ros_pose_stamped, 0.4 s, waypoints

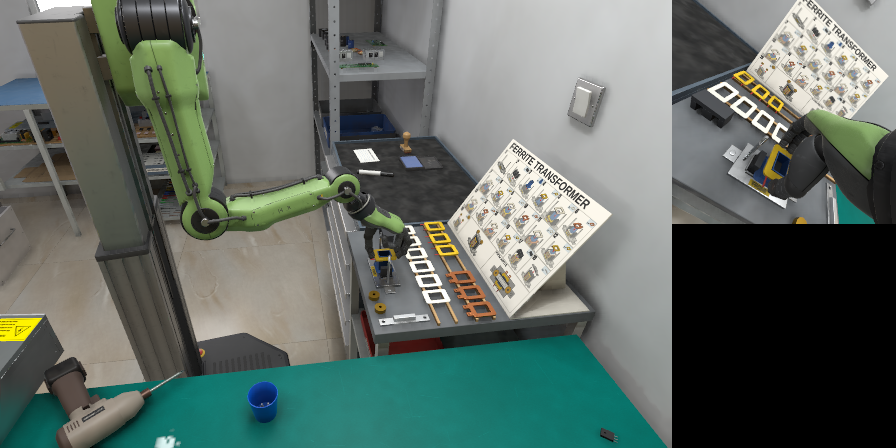R 481 -231 913, 0 -6 -100, 99 -14 1, 47, tips 15 15 125, 24 77 125, 7 77 125, -10 38 61. Base. Camera 159 -985 1519, 22 81 -54, 97 -26 -1
pose: {position: {x: 0.4809, y: -0.2307, z: 0.9135}, orientation: {x: 0.753, y: 0.657, z: -0.018, w: 0.022}}
gripper: {position: 0.0475}
thumb: {thumb_x: 0.0152, thumb_y: 0.0146, thumb_z: 0.1246}
index: {index_x: 0.0239, index_y: 0.0770, index_z: 0.1254}
middle: {middle_x: 0.0065, middle_y: 0.0772, middle_z: 0.1254}
ring: {ring_x: -0.0100, ring_y: 0.0382, ring_z: 0.0614}
base: {forward: 0.0000, left: 0.0000, turn_left: 0.000}

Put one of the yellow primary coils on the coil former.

pose: {position: {x: 0.4810, y: -0.2311, z: 0.8809}, orientation: {x: 0.753, y: 0.657, z: -0.014, w: 0.019}}
gripper: {position: 0.0325}
thumb: {thumb_x: 0.0160, thumb_y: 0.0265, thumb_z: 0.1233}
index: {index_x: 0.0228, index_y: 0.0706, index_z: 0.1249}
middle: {middle_x: 0.0063, middle_y: 0.0710, middle_z: 0.1242}
ring: {ring_x: -0.0100, ring_y: 0.0387, ring_z: 0.0611}
base: {forward: 0.0000, left: 0.0000, turn_left: -0.001}
